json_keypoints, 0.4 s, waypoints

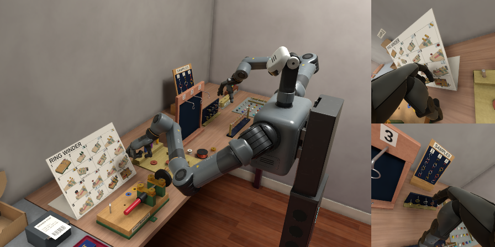R 502 -500 216, 1 1 -100, 86 -50 1, 96, tips 17 -11 122, 29 104 124, 6 105 125, -13 40 67. L 627 185 118, -1 -1 -100, -76 -65 1, 27, tips 17 -16 108, 27 -76 109, 6 -43 74, -13 -40 66. Base. Camera -242 1338 1069, 42 -78 -47, -87 -50 4
{"right": {"points": [500.3, -500.9, 335.6, 451.4, -471.1, 215.2, 551.7, -529.4, 215.9], "thumb": [16.7, -10.6, 122.4], "index": [28.8, 103.6, 124.0], "middle": [5.6, 104.5, 124.7], "ring": [-13.1, 40.2, 66.8]}, "left": {"points": [628.2, 185.7, 238.1, 609.5, 169.7, 118.3, 645.2, 200.1, 117.9], "thumb": [17.3, -16.3, 108.3], "index": [26.6, -75.9, 109.1], "middle": [5.6, -43.3, 74.2], "ring": [-13.1, -40.4, 66.3]}, "base": [0.0, 0.0, 0.000]}

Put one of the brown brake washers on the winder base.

{"right": {"points": [500.3, -501.0, 335.5, 451.6, -471.1, 215.2, 551.6, -529.2, 215.8], "thumb": [16.9, -10.5, 122.4], "index": [28.9, 103.6, 124.0], "middle": [5.6, 104.5, 125.0], "ring": [-13.2, 40.5, 66.0]}, "left": {"points": [637.6, 53.5, 163.1, 623.9, 32.1, 43.2, 649.2, 74.3, 42.9], "thumb": [17.3, -14.5, 107.7], "index": [26.7, -77.3, 109.3], "middle": [5.6, -43.3, 74.6], "ring": [-13.1, -40.6, 66.7]}, "base": [-0.1, 0.0, 0.000]}
